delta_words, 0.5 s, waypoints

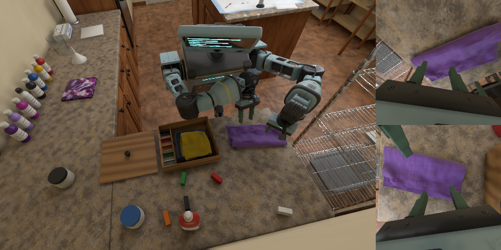R 262 761 561, 5 90 -42, -89 -15 -43, 54. L 379 760 467, 0 99 12, -82 -7 56, 54. Base. Camera 1763, -4 82 57, 100 5 0

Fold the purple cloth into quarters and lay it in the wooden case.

R right 57 down 12 tipnear 1 cw 25 tipright 9 L left 58 down 17 near 12 tipaway 3 ccw 34 tipright 5 B500500500
